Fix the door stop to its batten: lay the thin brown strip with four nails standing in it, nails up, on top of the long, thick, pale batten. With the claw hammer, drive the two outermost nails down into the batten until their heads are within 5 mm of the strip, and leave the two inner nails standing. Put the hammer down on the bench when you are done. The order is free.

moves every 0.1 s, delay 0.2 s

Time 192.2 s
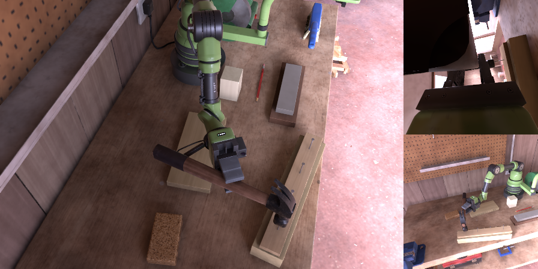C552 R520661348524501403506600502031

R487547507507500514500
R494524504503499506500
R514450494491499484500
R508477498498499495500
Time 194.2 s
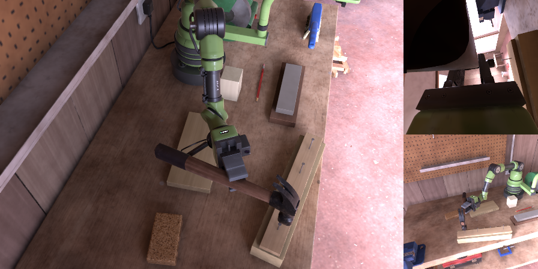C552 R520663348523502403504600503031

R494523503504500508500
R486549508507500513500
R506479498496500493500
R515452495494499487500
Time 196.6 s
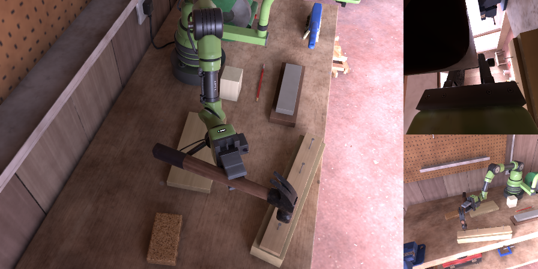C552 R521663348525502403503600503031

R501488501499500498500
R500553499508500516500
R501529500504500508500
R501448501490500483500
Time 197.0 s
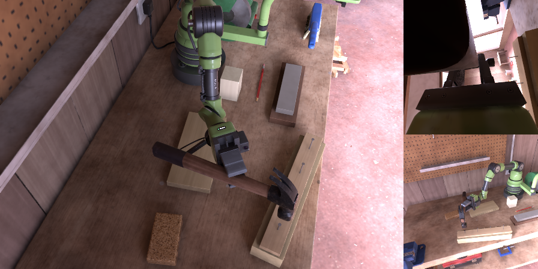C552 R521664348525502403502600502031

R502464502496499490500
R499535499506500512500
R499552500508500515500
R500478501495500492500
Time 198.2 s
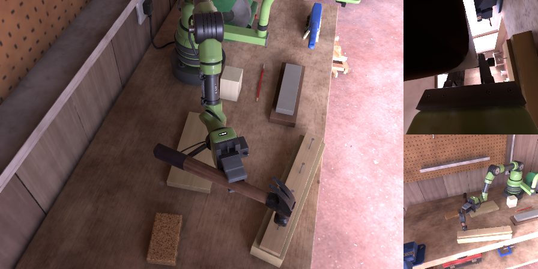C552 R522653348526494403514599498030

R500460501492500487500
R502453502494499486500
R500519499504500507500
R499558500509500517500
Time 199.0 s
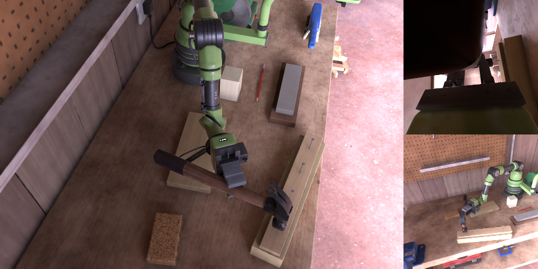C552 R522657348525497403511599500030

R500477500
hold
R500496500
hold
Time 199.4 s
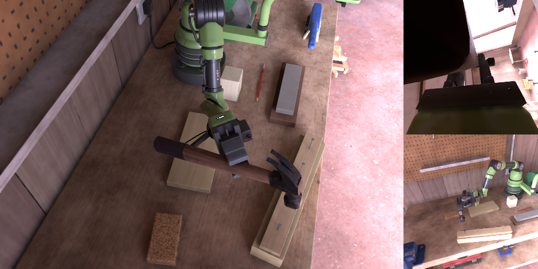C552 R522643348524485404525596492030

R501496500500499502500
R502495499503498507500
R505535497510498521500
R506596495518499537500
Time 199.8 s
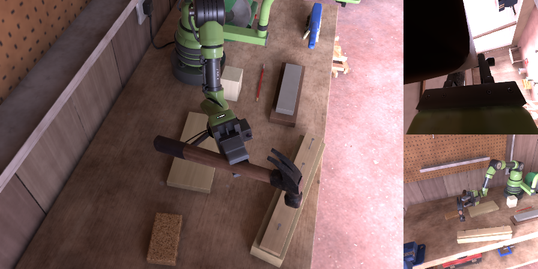C552 R522642348525487404522597493030

R504587497515499529500
R500499501499499499500
R498446504491498483500
R500495501501500500500
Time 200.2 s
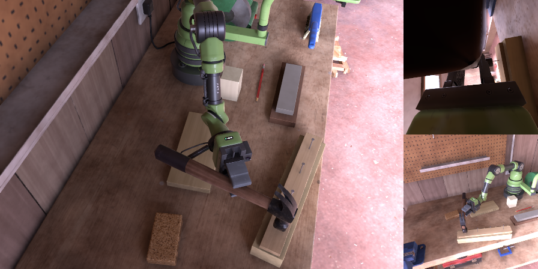C552 R524662347527506404497600505030

R502556498509500517500
R501522500503500506500
R498445503489500482500
R499470503497499492500
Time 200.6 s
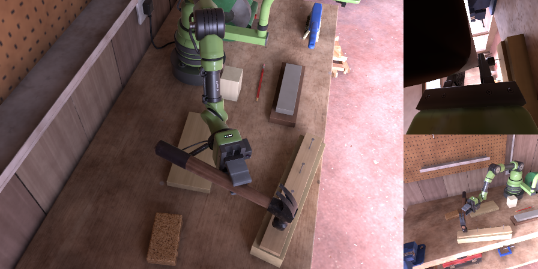C552 R524661347527506404497600505030

R501542498507500514500
R502547499507500514500
R499469502493500489500
R499451505493499485500
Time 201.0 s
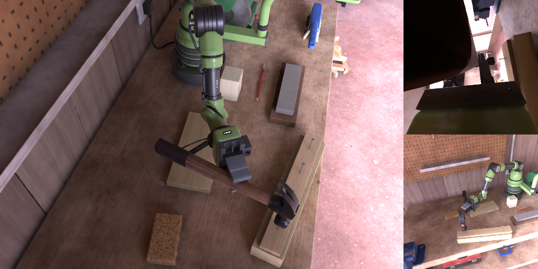C552 R523663347527506404496600505031

R500511499503500505500
R502557498509500517500
R500505500500500501500
R498442503489499481500
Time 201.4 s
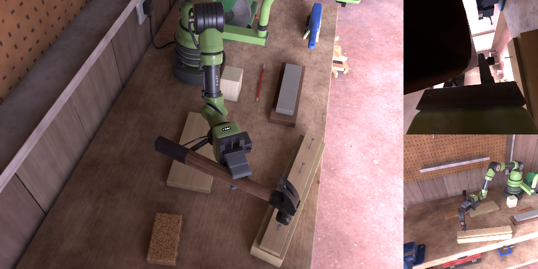C552 R523662347527508404496600507030

R500482502499500496500
R502550498508501516500
R501535499505501510500
R498454502491500485500
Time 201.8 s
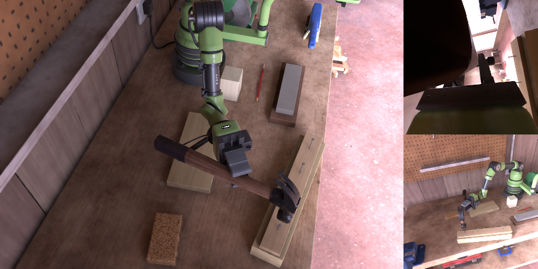C552 R523659347527506404498600506030

R499459504495499488500
R501527499505500510500
R502554499508500516500
R500487501496500495500
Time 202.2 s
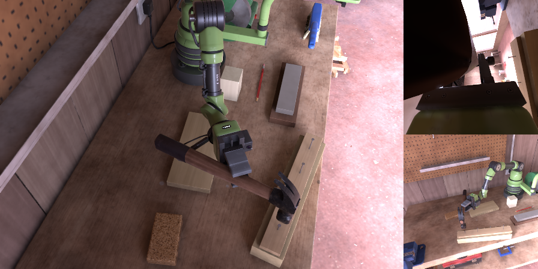C552 R523656347526504404502600504030

R498445504491499483500
R500495500501500501500
R502555498509500517500
R501521499502500505500
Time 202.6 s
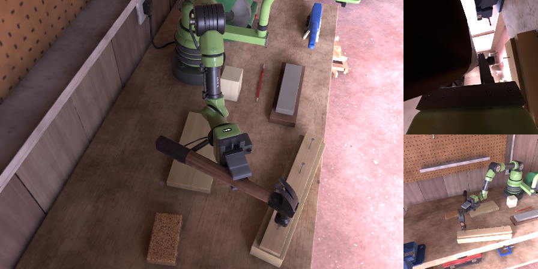C552 R523653347526501404504600503030

R497438502488499480500
R497415505487499475500
R497430502488499479500
R499470501494500490500
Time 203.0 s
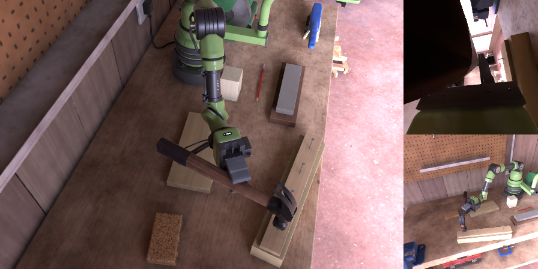C552 R523649347527497404510600500030

hold
hold
hold
hold
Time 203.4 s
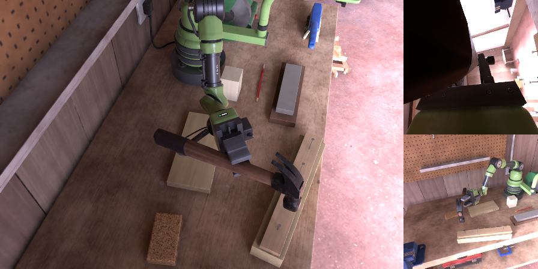C552 R523642348526491404518598496030

hold
R500497500
hold
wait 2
R501497500498497502500
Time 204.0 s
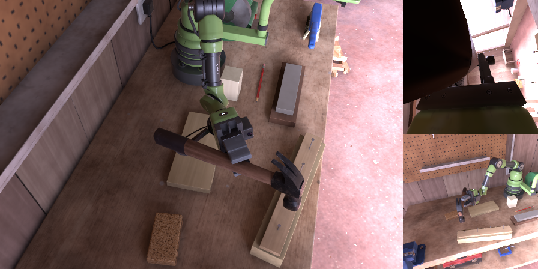C552 R523641348526491404518598495030

R503506500500495508500
R506557498508495523500
R507610496517498537500
R504567499510499521500
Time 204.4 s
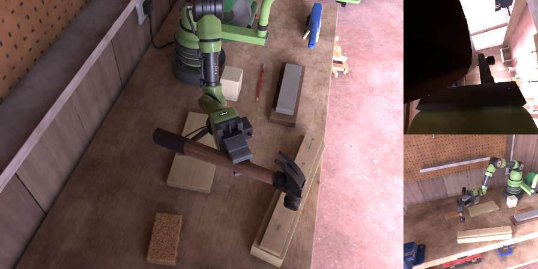C552 R524650347531500405503600500030

R499469503494499489500
R498456505494499486500
R501520499504500507500
R502558499509500517500
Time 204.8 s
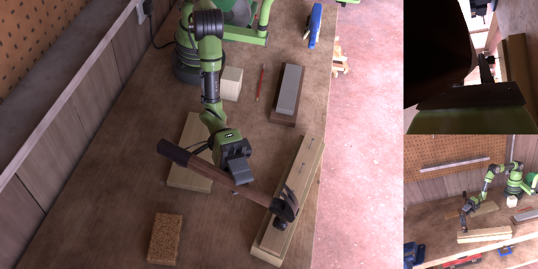C552 R524652347531501405500600501030

R500497501499500499500
R497442504490500482500
R499488501500500498500
R502554498509501516500
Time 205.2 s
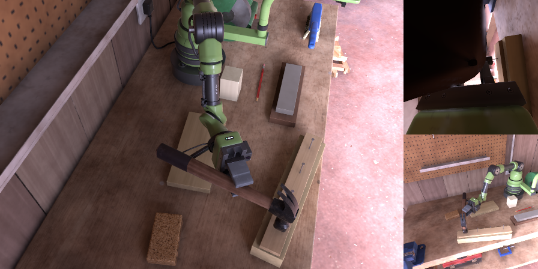C552 R524656348531504405497600503030

R502530499504500508500
R498448503490500483500
R499464503496499490500
R501535498506500512500
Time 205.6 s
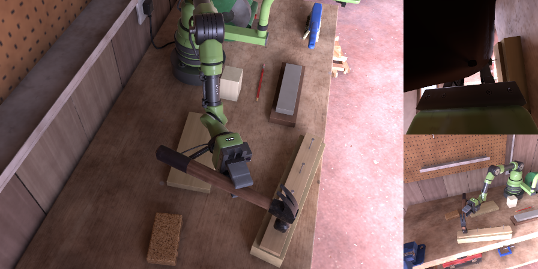C552 R524659347530506405495600505031

R502552499508500516500
R499478502495500493500
R496419506487499475500
R495417503488500476500
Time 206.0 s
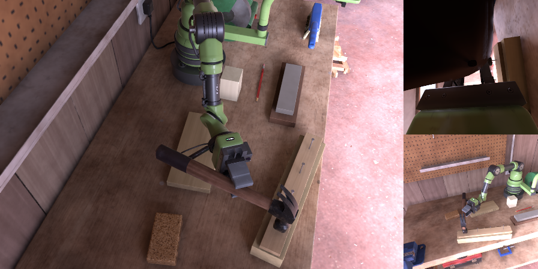C552 R524662347530507405493600505030

hold
R499481500496500494500
R500493500
hold
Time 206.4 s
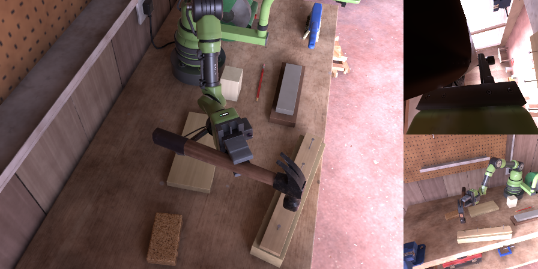C552 R523641348530492405512599495030

hold
R504559497509500518500
R507613495519500536500
R506573498512499523500
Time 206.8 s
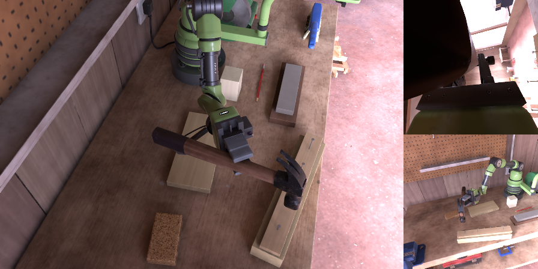C552 R524649347530499405503600500030

R500470503495498491500
R499456505495498487500
R501520499504500507500
R502558498509500517500
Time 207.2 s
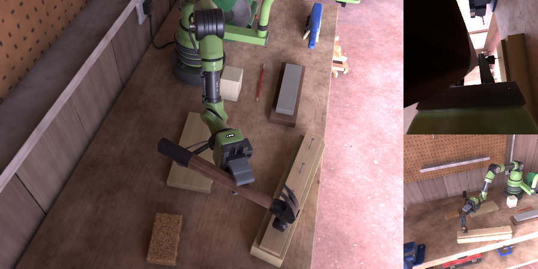C552 R524652347531502405499600502030

R500498501499500498500
R497443504490499482500
R499488501500500498500
R502554498508500517500
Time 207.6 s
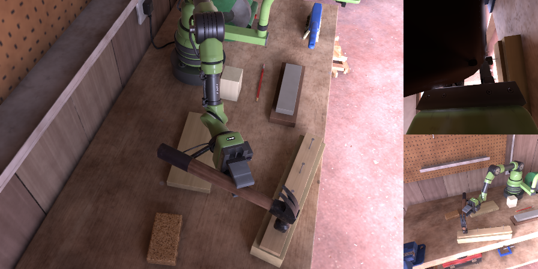C552 R525656347531505405496600504030

R501529499504501508500
R497448503490500483500
R498464504496500490500
R502535498506500512500
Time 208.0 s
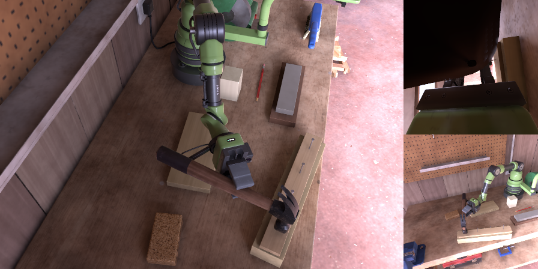C552 R525659347530507405493600505031

R503552498508500516500
R499478501495500493500
R498448505493499484500
R500503500502500503500
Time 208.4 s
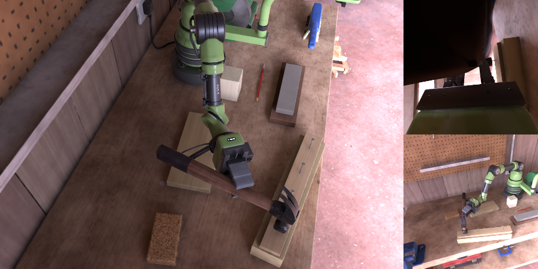C552 R525662347530508405491599505030

R503557498509500517500
R501513500501500503500
R497442503489500481500
R498475502498500494500
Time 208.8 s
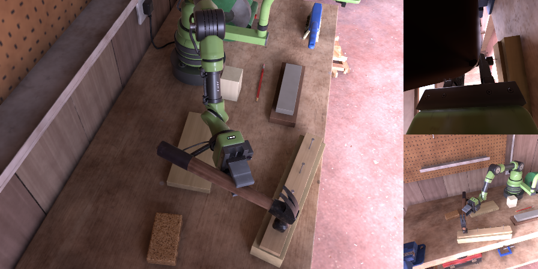C552 R525662347530507405492600505030

R502546498508501515500
R502541499506500512500
R498460502492500487500
R497454504494499487500
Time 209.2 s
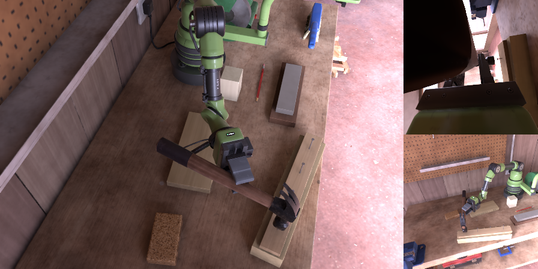C552 R525663347529508405490599506031

R501519499504500508500
R503556498509500517500
R500496500498500498500
R497443504491499482500
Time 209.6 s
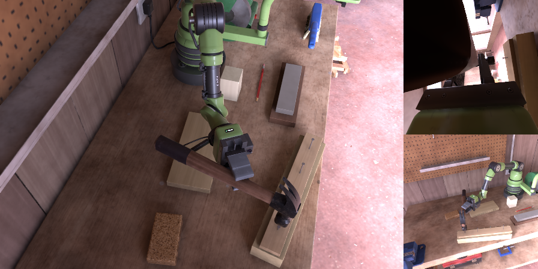C552 R525663346528508404489599505031

R499489501500500498500
R503553498509501516500
R501528499504501508500
R497443502489500482500
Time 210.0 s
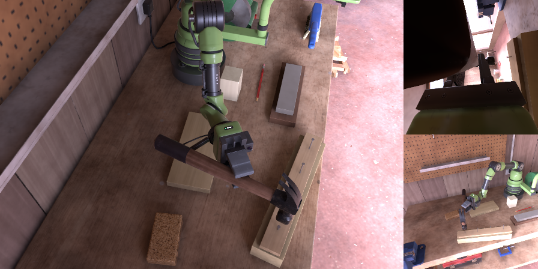C552 R524661347528509404491599507030

R494414505487499475500
R495426502487500479500
hold
hold
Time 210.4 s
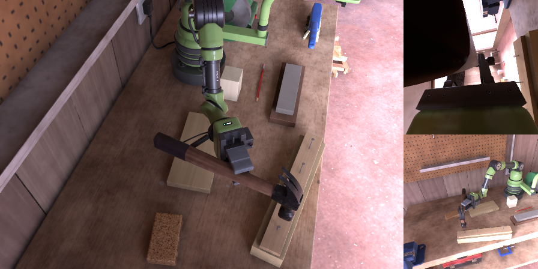C552 R523644348528494404510599496030

hold
hold
hold
R504559497509500517500
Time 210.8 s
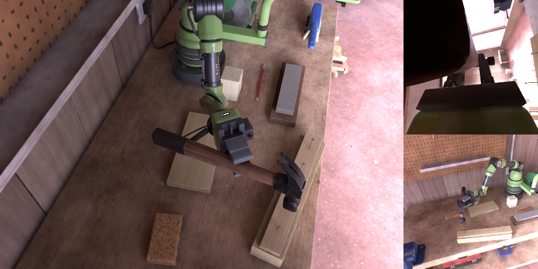C552 R523642348528492404511599495030

R508613495519500534500
R506574498512499522500
R500472504495498490500
R498458506495498486500
R500520499504500507500
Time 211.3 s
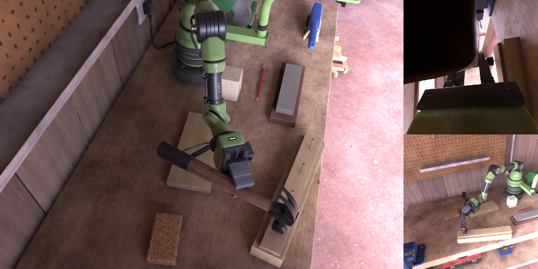C552 R525663346528508404490599505030

R503557498509500517500
R500497501498500498500
R498444505491499482500
R499489502500500499500
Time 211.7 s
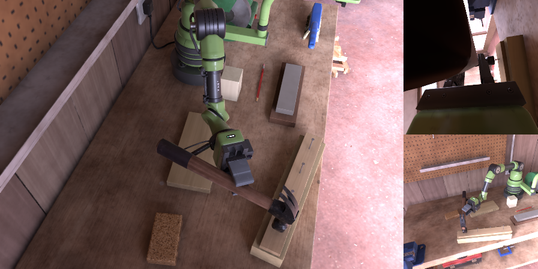C552 R525664346528508404490599506031

R503553497509500517500
R501529499504501508500
R497449503490500483500
R498465504496499490500
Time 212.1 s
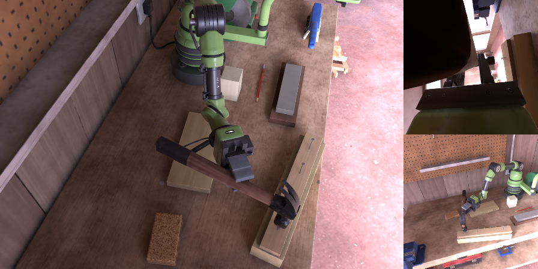C552 R525664346527510404489599507031

R502534498506500512500
R503551498508500515500
R499478501495500493500
R497448505492499484500
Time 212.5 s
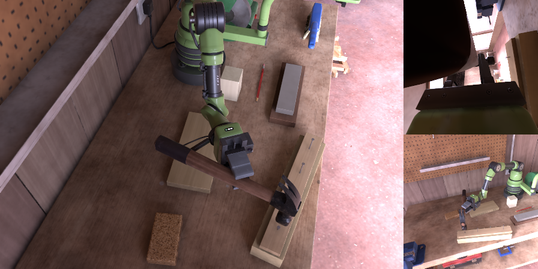C552 R525664346527509404489599506031

R500503500502500503500
R503556498509500517500
R501513499501500504500
R497443503490500482500
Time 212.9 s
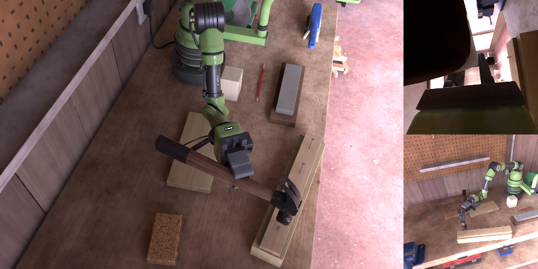C552 R524659347528507404494600505030

R498476503498500494500
R502546498508501515500
R503541499506500512500
R498461502492500487500
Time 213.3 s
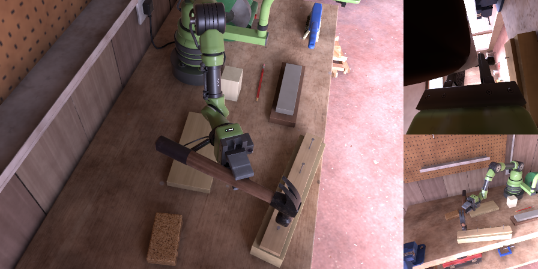C552 R524660347527508404493600506030

R498455504494499487500
R501519499504500508500
R503556498509500517500
R500496500498500498500
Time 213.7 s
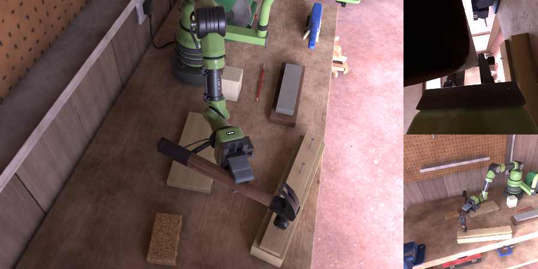C552 R524657347527505404496600504030

R497444503491499482500
R499489501500500498500
R503552498508500516500
R502528499504500508500
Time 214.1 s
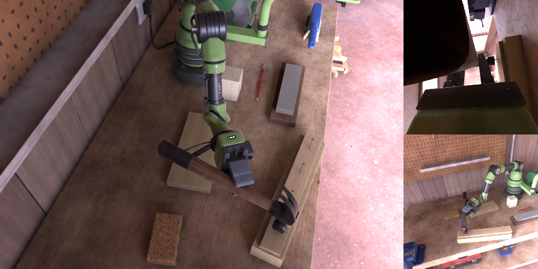C552 R524655347527503404498600503030

R497444502489500482500
R494415505487499475500
R495428502488500479500
hold
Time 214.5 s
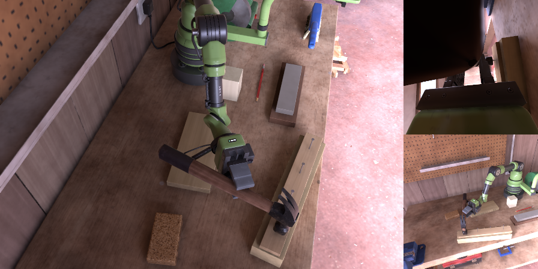C552 R524656347527503404498600503030

hold
R500494500
hold
hold
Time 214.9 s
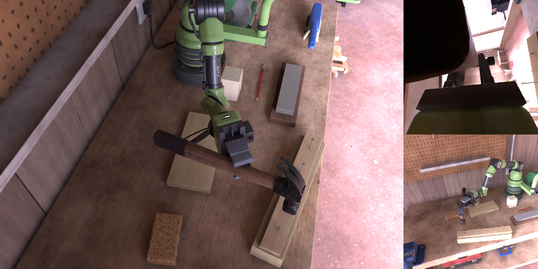C552 R524644348527493404511599496030

R504558498508499518500
R507611498516498535500
R505572501509498523500
R499471505493498491500
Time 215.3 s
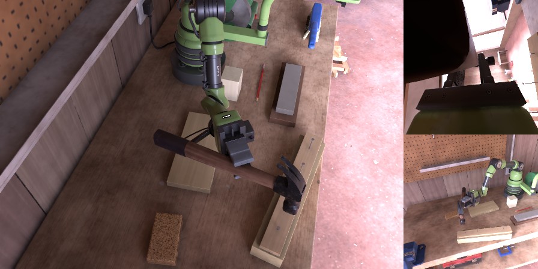C552 R524652347527500404502600500030

R498458506494498487500
R500520499504500507500
R503557498509501517500
R500497500498501498500
